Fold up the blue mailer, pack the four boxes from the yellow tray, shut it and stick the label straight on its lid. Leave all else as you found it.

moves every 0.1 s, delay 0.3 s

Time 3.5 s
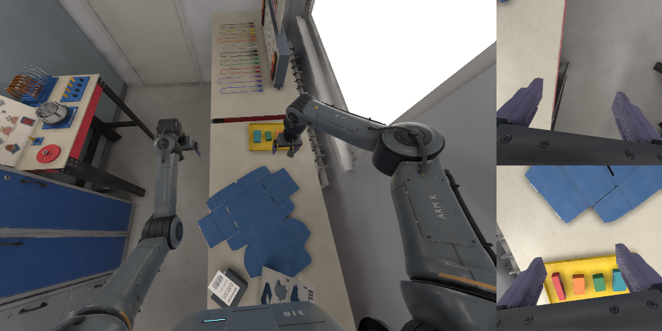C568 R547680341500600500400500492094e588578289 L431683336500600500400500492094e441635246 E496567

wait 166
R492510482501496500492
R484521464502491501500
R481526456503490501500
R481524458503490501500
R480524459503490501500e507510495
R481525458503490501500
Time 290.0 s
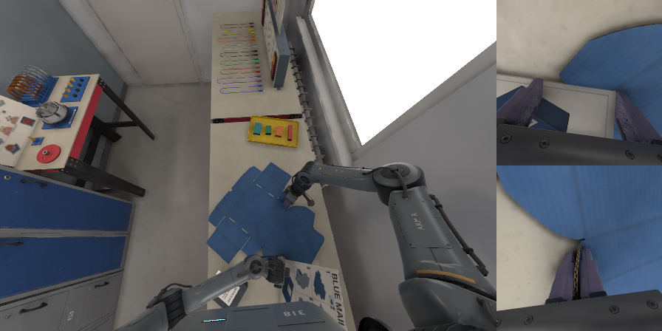C568 R556729286481594470443465426011e601602276 L544726208527595485517511598094e447651194 E496567

L496501478495500502500
hold
hold
hold
hold
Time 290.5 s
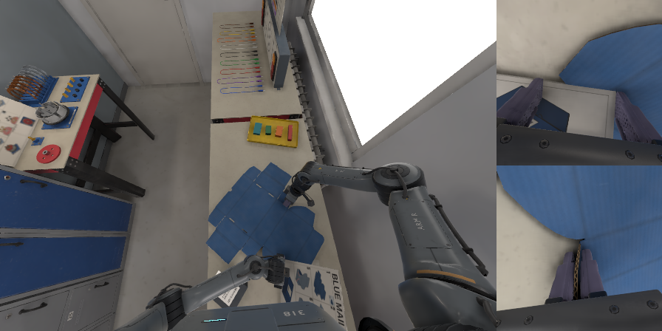C568 R556729286481593470443465426011e601602276 L544726208527595485516511598094e446651194 E496567

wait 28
L496503478
hold
hold
hold
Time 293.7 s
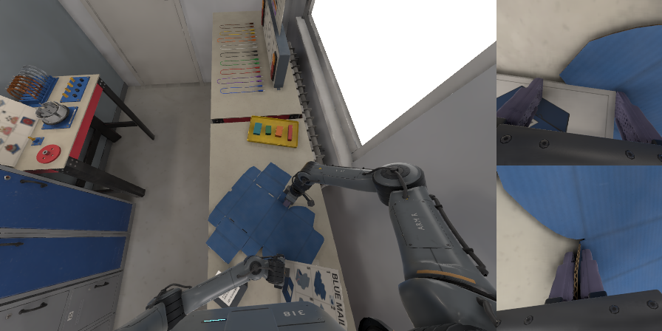C568 R556729286481594470443465426011e601602276 L544726208527595485515511598094e446651194 E496567

hold
hold
hold
hold
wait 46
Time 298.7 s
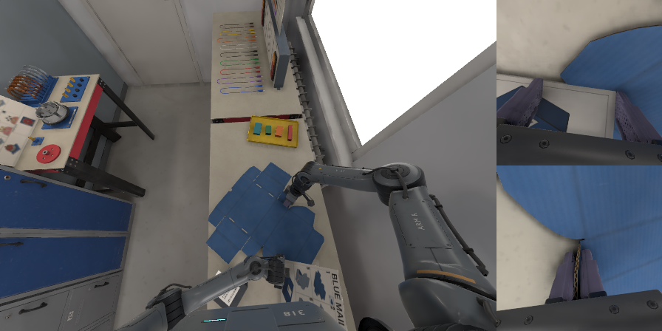C568 R556729286481594470443465426011e601602276 L544726208527595485515511598094e446651194 E496567

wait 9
L496502477
L496502476
R505500523 L495503475
L495503474
hold
hold
hold
hold
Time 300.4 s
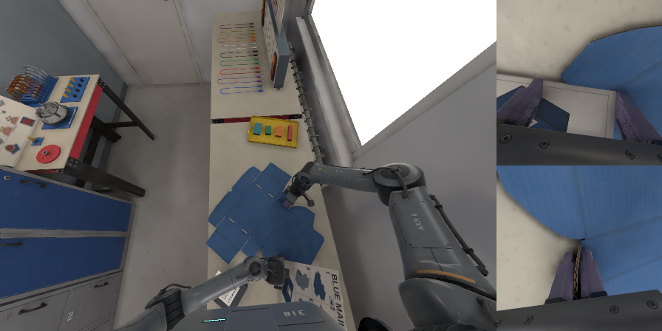C567 R549730287481593470443465426011e594604278 L536727209527595485515511598094e438653195 E496567

hold
hold
hold
hold
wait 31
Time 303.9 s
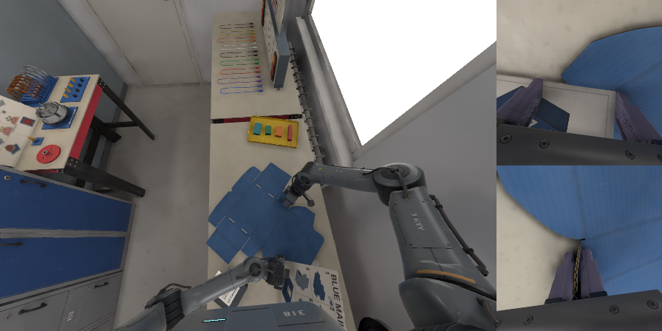C567 R549730287481593470443465426011e594604278 L536727209527595486515510598094e438653195 E496567

hold
hold
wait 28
L496503475
hold
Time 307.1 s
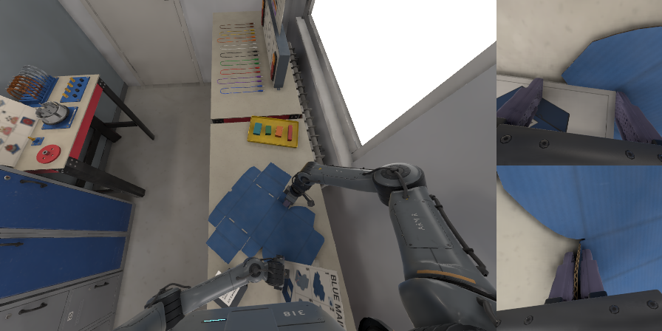C567 R549730287481594470443465426011e594604278 L536727209527595486515510598094e438653196 E496567

hold
hold
hold
hold
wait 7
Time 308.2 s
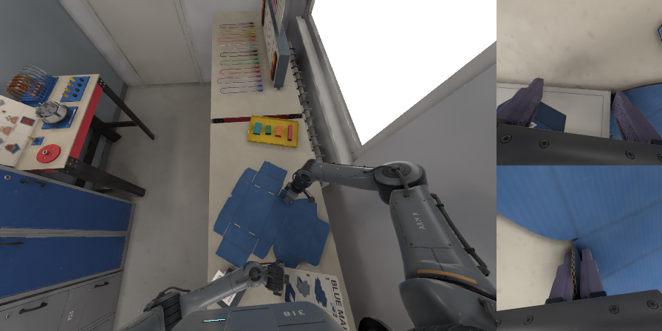C568 R557729291482595476443470423010e601601277 L542726201526595482516514598093e445651192 E496567

hold
hold
L500501499499500500500
hold
